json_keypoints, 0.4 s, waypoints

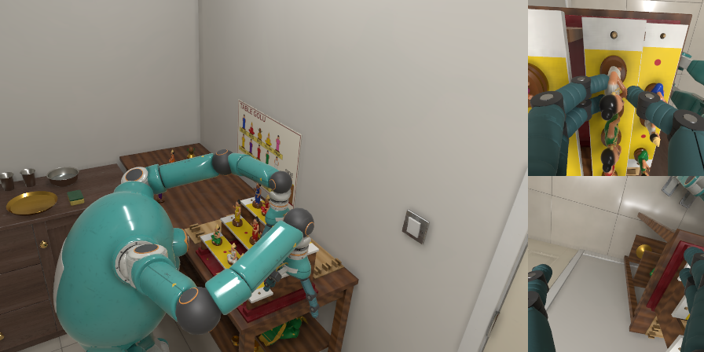R 402 -418 1139, 1 0 -100, -53 85 -1, 126, tips 0 -75 145, 12 75 146, -12 74 146. L 474 -100 1072, -1 -2 -100, -97 -23 1, 15, tips 0 18 145, 12 -14 146, -12 -14 146. Base. Camera 44 -1161 1907, 30 84 -45, 95 -31 5
{"right": {"points": [400.3, -417.6, 1259.4, 440.4, -479.6, 1140.0, 363.4, -355.5, 1138.9], "thumb": [0.0, -75.2, 145.3], "index": [11.5, 74.6, 146.4], "middle": [-11.5, 74.3, 146.5]}, "left": {"points": [474.8, -97.3, 1192.4, 456.7, -103.8, 1072.7, 490.5, -95.7, 1072.2], "thumb": [0.0, 18.2, 145.1], "index": [11.5, -13.7, 146.5], "middle": [-11.5, -13.7, 145.9]}, "base": [0.0, 0.0, 0.000]}

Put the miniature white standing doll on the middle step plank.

{"right": {"points": [400.4, -417.6, 1259.1, 440.4, -479.7, 1139.6, 363.4, -355.5, 1138.7], "thumb": [0.0, -75.9, 144.8], "index": [11.5, 74.5, 146.5], "middle": [-11.5, 74.2, 146.5]}, "left": {"points": [474.8, -98.3, 1191.0, 453.5, -105.4, 1071.3, 493.5, -95.8, 1070.7], "thumb": [0.0, 22.3, 145.4], "index": [11.5, -17.4, 146.5], "middle": [-11.5, -17.3, 146.0]}}
